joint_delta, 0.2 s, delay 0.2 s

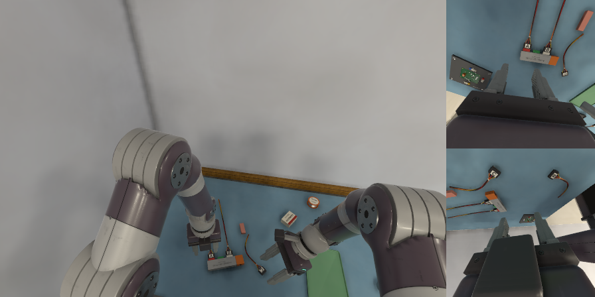R joints 1 6 53 100 49 48 27, 317 -70 146, -21 56 -80, -94 -34 0, 57. L joints -11 19 18 126 0 17 -149, 346 132 138, 1 0 -100, 33 -94 0, 51. Torso joints 751. Base. Camera 27 15 819, 77 14 -63, 18 -98 0

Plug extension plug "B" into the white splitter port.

done
